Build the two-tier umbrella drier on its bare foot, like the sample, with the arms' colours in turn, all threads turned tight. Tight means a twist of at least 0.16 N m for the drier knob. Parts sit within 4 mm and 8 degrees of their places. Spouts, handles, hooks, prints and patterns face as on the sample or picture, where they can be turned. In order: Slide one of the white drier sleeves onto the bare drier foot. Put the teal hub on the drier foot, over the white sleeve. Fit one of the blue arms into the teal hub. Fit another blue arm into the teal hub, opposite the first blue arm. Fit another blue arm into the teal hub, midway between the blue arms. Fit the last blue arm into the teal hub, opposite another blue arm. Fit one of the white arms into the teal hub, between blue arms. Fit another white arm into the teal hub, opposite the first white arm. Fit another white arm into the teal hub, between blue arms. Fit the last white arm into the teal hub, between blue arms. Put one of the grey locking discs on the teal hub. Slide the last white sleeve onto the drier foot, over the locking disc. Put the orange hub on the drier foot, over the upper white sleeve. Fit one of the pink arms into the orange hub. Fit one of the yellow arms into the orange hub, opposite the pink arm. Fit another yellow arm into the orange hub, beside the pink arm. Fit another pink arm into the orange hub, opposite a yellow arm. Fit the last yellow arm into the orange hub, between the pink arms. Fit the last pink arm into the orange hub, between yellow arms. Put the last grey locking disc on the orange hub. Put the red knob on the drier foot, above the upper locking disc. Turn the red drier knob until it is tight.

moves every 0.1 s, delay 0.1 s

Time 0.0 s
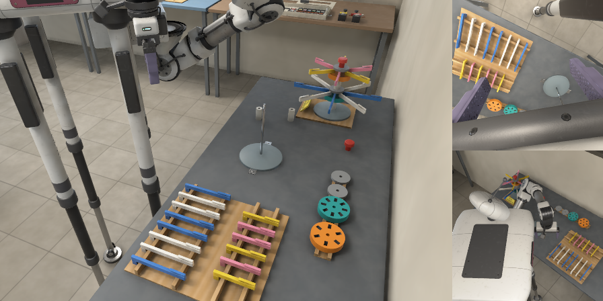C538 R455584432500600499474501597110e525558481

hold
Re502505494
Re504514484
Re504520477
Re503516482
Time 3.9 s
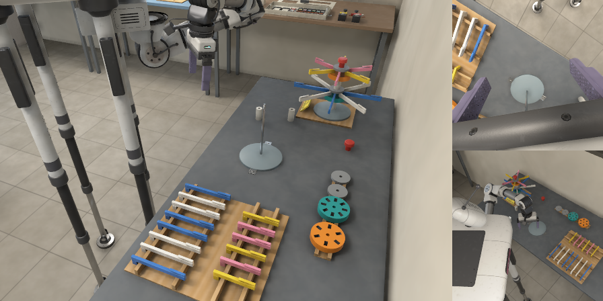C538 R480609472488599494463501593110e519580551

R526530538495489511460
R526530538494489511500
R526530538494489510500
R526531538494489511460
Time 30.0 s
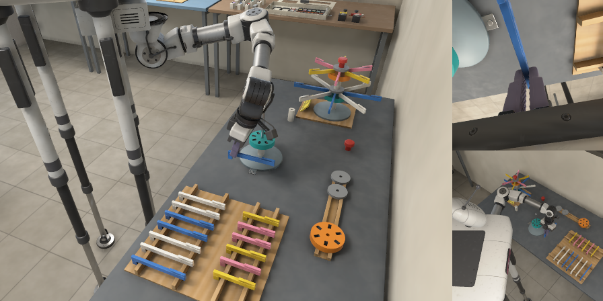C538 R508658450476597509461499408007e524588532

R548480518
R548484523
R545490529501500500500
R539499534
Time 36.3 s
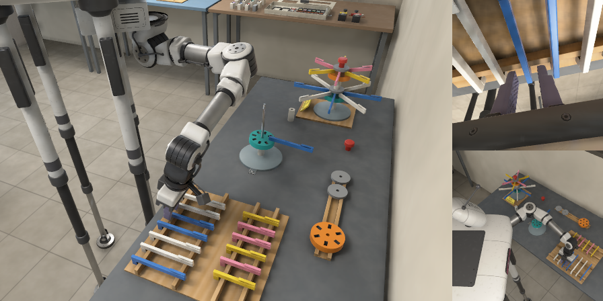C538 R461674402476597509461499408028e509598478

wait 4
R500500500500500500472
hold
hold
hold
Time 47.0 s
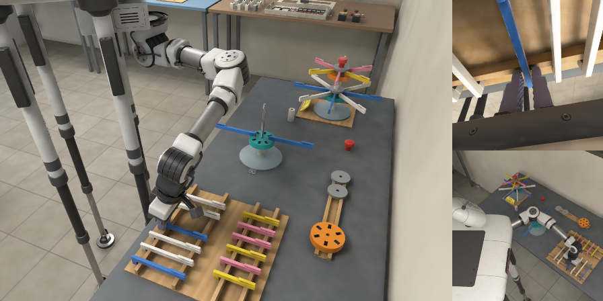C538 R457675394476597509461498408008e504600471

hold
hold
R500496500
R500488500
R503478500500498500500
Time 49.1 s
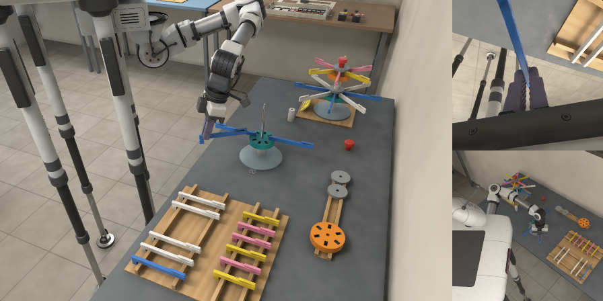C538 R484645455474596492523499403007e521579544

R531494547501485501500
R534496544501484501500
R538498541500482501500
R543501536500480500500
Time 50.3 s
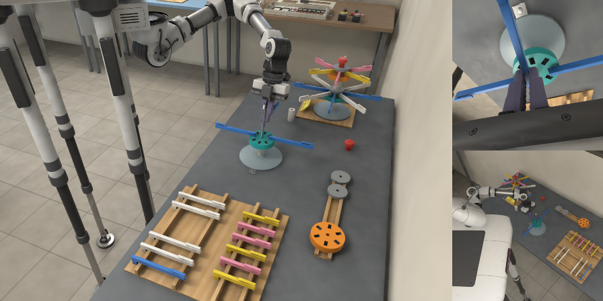C538 R533653485488596474590499457007e505582583

R501506499499497500500
R499501499500499500500
hold
hold
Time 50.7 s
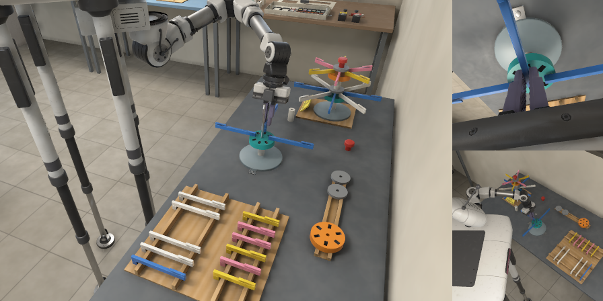C538 R534655484490596473592499461007e505583583

R500502500
R501504500
R501506500
R500508500
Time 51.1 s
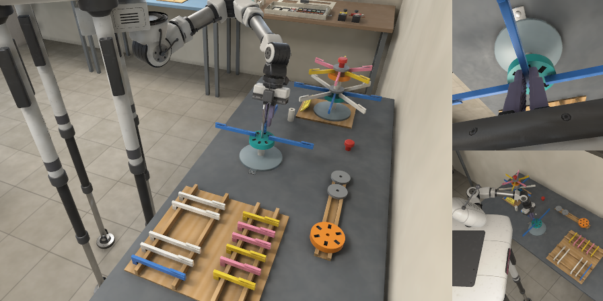C538 R534656484490596473592499461007e506583582

R500508500
R500507500
R500505500
hold
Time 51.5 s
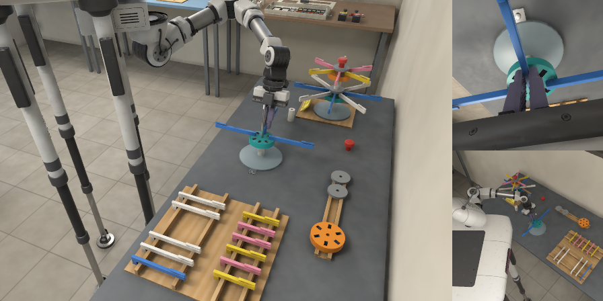C538 R534659484489596473592499461007e506584582

hold
hold
R500505500499500500500
R500508501498500501500
R500509501497500501500
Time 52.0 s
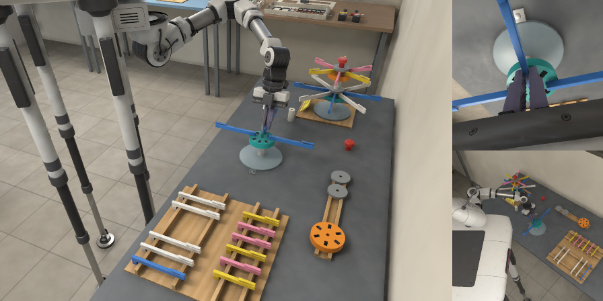C538 R534659484490595471592498461007e506585583

R500509501498500501500
R500509500
R500508500
hold
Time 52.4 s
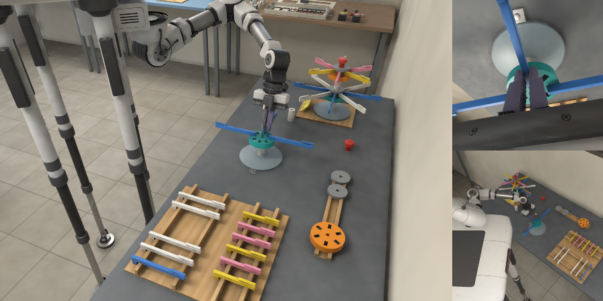C538 R534662484488594468592498461007e506588584

hold
R500502501
R500500501501499500513
R500499501
R500499501500500500500
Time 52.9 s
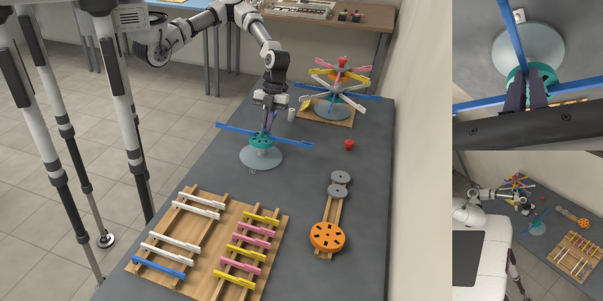C538 R534662484488594469592499461008e506588584

hold
R500499500
R500491500
R498482500500502500500
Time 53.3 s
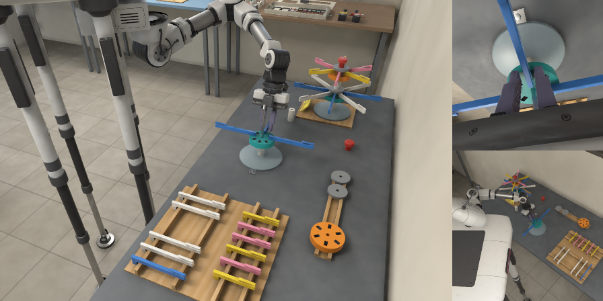C538 R534661485488594469592498461020e505587584

R488472503501511500500e496493502
R476468504501521500500
R461469500501527500500
R450474493501527499500
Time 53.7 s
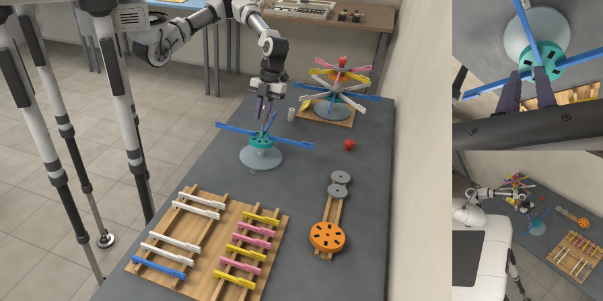C538 R527650486483595472583499445020e504585585

R447481481501525499500
R450486471501523500508
R456491461501521500500
R461494455501518500500e528496450
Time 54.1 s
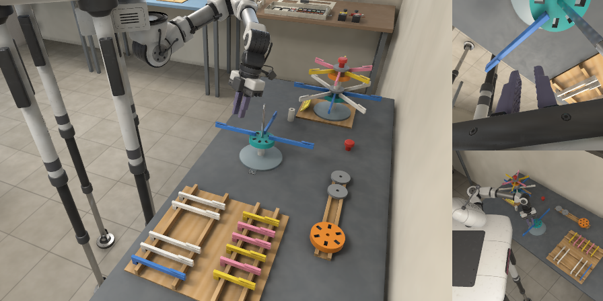C538 R507643477476595481560499420020e506580580

R466498450500516500500
R471500447500515500500
R475502445500514499500
R477503444500513499500
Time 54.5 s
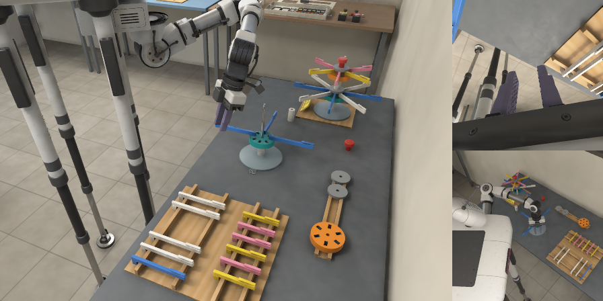C538 R493642457473596488540499408028e517578558

R479505443500512499500
R480506443500511500500
R481507443499511500500e503511434
R482508443499511500500e498513435
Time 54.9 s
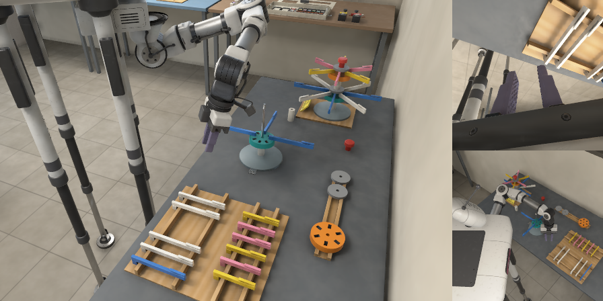C538 R484644434472596493524500403028e522579530

R483509443499511499500e493514436
R484510443500510499500
R483511443500510499500
R483512443499510499500
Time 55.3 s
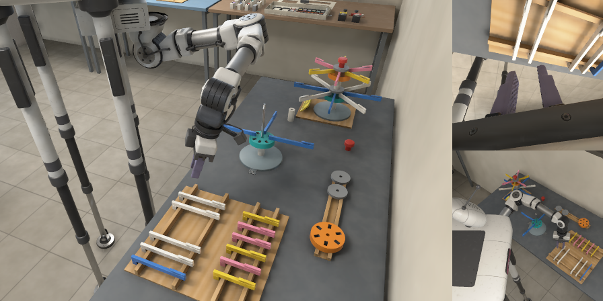C538 R477647411472596497509500400028e519584503

R482513444499510499500
R481514445499510499500
R478516446499511500500
R475518448499512500500
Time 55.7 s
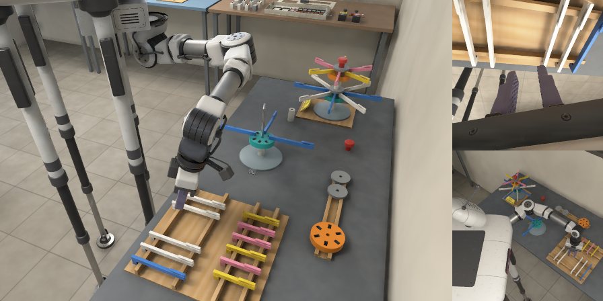C538 R469652389473596501494499400028e509590479

R471520451499512499500
R468522457499513499500
R463524467499514499500
R461526478500515499500
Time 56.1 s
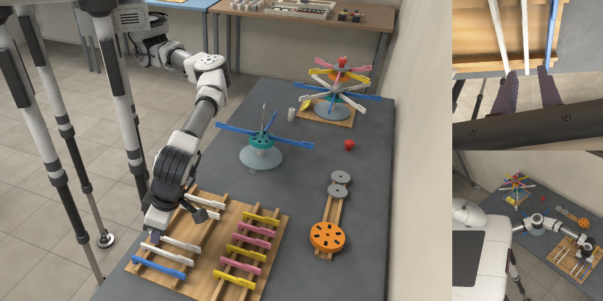C538 R456660371473596505477499403028e490598458

R470527489499512499500
R483527497499509499500
R494525501
R498520501
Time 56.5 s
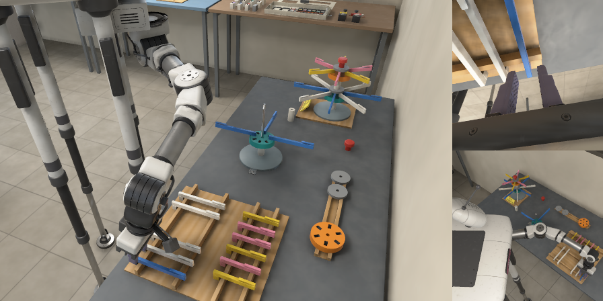C538 R445671367476597509461499408028e478605450

R500513500500500500500
R501505500
hold
hold
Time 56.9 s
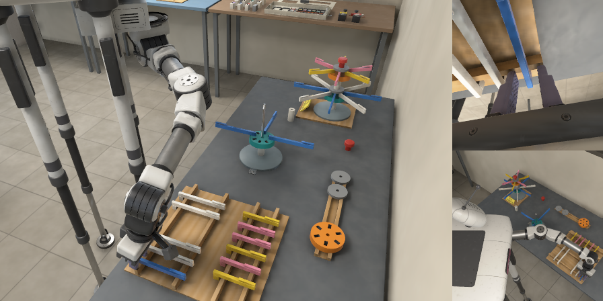C538 R445675367476597509461499408028e477608450

hold
R500500500500500500472
hold
hold
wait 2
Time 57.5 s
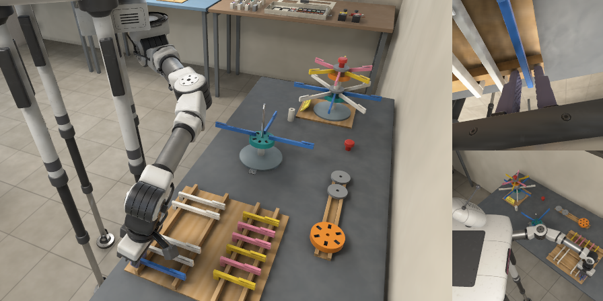C538 R445675367476597509461499408012e477608450

hold
R500498500
R500492500
R501484501500501500500
R506476506500506500500
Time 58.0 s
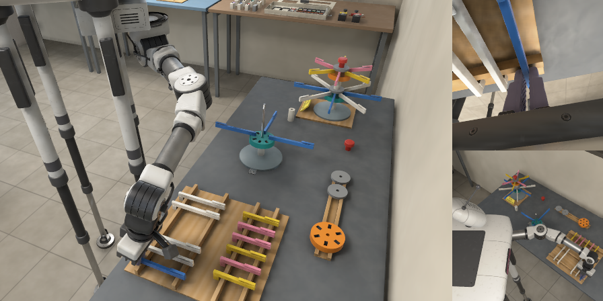C538 R445674367476597509461499408007e477608450

R512471513500511500500
R522472525500517500500
R529475536500521500500
R535481543500524499500
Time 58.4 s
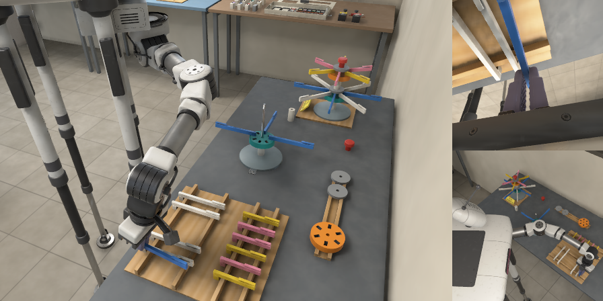C538 R450664372478597512449499414007e483601453

R536484545500524499500
R535487546500524500500
R535488547500524500500
R535489547500523500500
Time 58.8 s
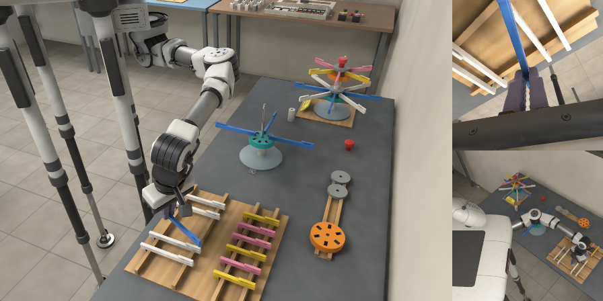C538 R464657389484597517424499435007e498595466

R535490547500523500500
R535491547500522500500
R535491547500521500500
R534492547500519500500
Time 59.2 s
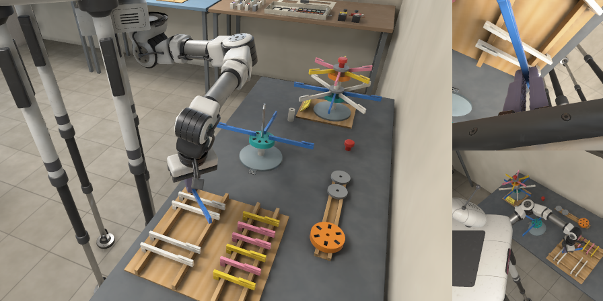C538 R478653408491598520407499462007e511591482

R534492547500518500500
R535493546500517500500
R536493546500517500500
R536493545500516500500
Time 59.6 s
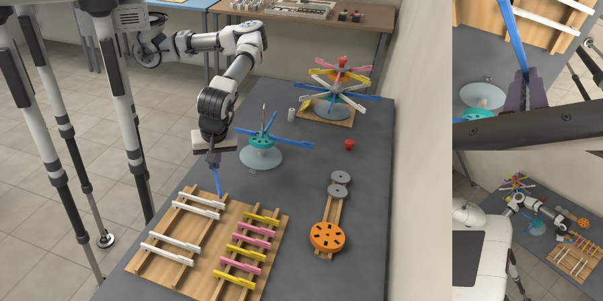C538 R492650427497598521401500487007e519588501

R536494545500515499500
R536496545500514500500
R537497545500515500500
R537500544500515500500
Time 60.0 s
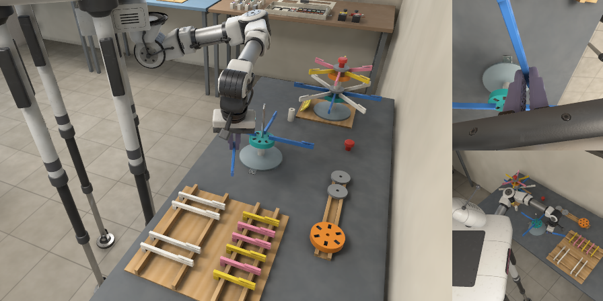C538 R507648445503598521400501509007e523586521

R536503543500515500500
R531508536500515500500
R525512528500514500500
R515515516500510500500
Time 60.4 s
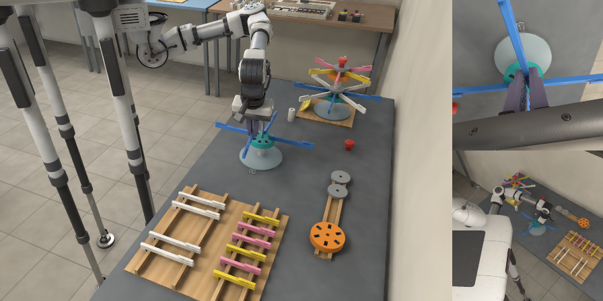C538 R521649462507598519404501530007e523587541

R507515507500506500500
R501511501
hold
hold
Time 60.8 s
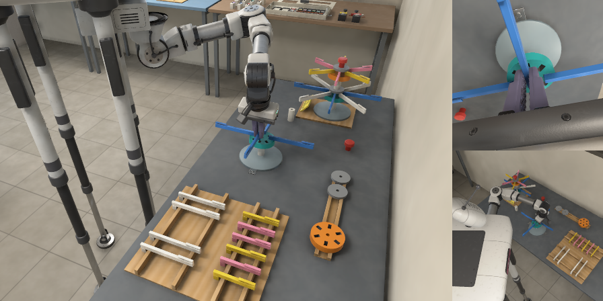C538 R526654466509598519408501539007e523589545

hold
R501501500
R501503500
R501506500
R500508499501500500500
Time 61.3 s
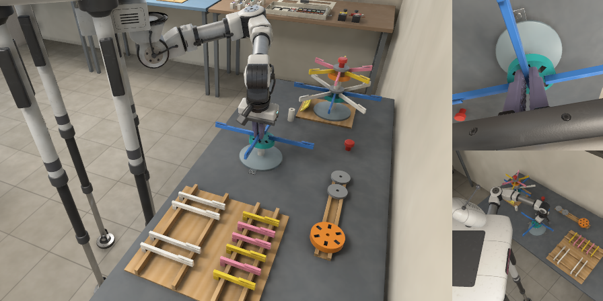C538 R526655466509598519408501539007e523590545

R499511499504500498500
R499511498507500497500
R499507498506500497500
hold
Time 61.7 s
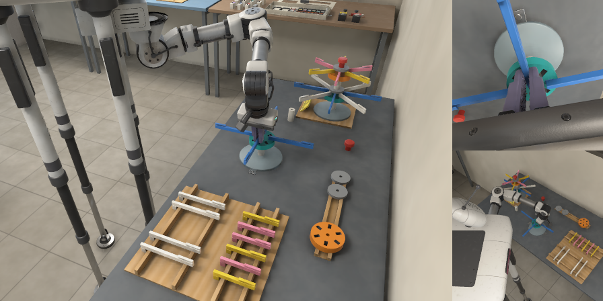C538 R525659466511597524408501539007e524590541

hold
hold
R500505500501499500500
R500508499502500499500
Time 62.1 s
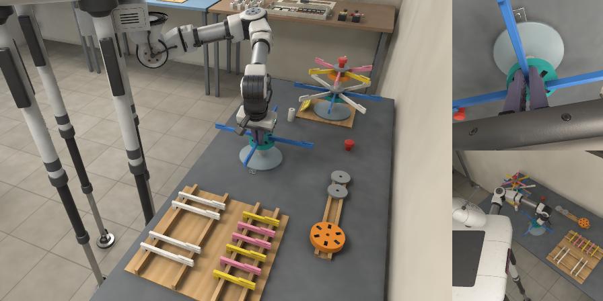C538 R525659465512596526408501539007e524590539

R500510499503500499500
R500509499502500499500
R500508500
R500507500
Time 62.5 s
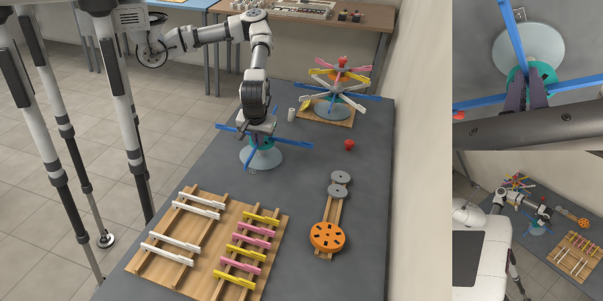C538 R525661465514594530408501539007e524590536

hold
R500505499
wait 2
R500502499
R500500500
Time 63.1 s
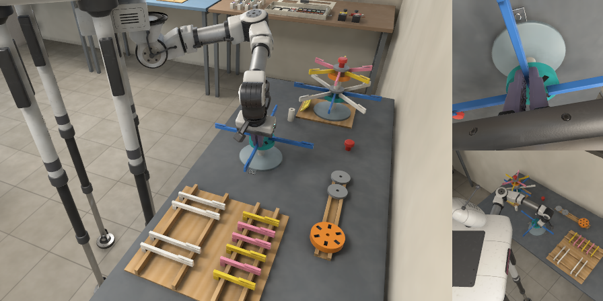C538 R525662465515594531408502539007e524590536

R500498500495500503500
R500497500492500503513
R500497500494500502500
hold
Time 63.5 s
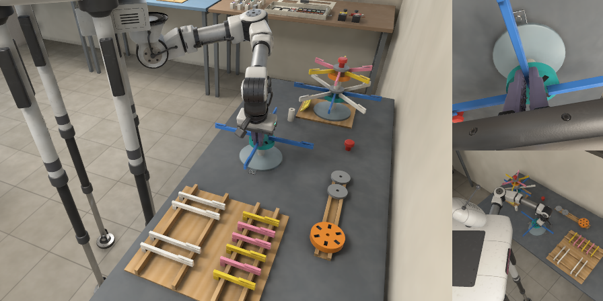C538 R525661465512596524408501539007e524591540

hold
R500499500
R500492501
R499484500500499501500
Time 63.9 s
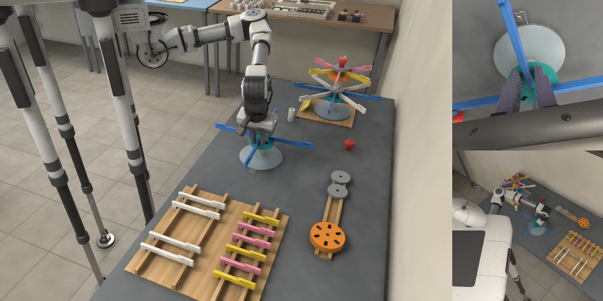C538 R525661465511596524408501539020e524591541

R493478495500491501500
R484476488500482500500
R471480477500475500500
R461486469500472500508e501496465
